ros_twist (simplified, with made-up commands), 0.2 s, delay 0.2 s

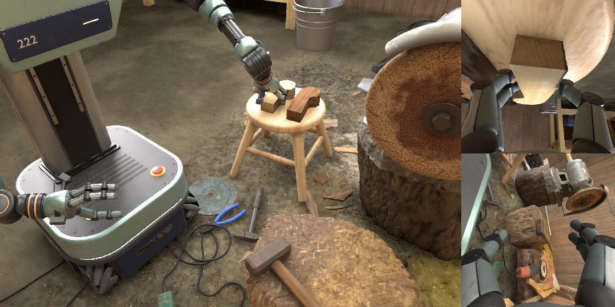R 258 -84 357, 61 77 -19, 33 -2 94, 102, tips 0 -60 145, 12 59 147, -12 59 147. L 240 592 322, -12 55 -83, -97 -23 -1, 46, tips 0 32 145, 12 -31 146, -12 -31 147. Camera 850 -280 950, -53 55 -64, 75 66 -5

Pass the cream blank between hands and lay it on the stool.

right_twist: {linear: {x: 0.000, y: 0.000, z: 0.000}, angular: {x: 0.00, y: 0.00, z: 0.00}}
right_gripper: {position: 0.103}
right_thumb: {thumb_x: 0.000, thumb_y: 0.000, thumb_z: 0.000}
right_index: {index_x: 0.000, index_y: 0.000, index_z: 0.000}
right_middle: {middle_x: 0.000, middle_y: 0.000, middle_z: 0.000}
left_twist: {linear: {x: 0.008, y: -0.022, z: 0.094}, angular: {x: 0.00, y: 0.00, z: 0.00}}
left_gripper: {position: 0.057}
left_thumb: {thumb_x: 0.000, thumb_y: 0.029, thumb_z: 0.001}
left_index: {index_x: 0.000, index_y: -0.026, index_z: 0.001}
left_middle: {middle_x: 0.000, middle_y: -0.027, middle_z: 0.001}
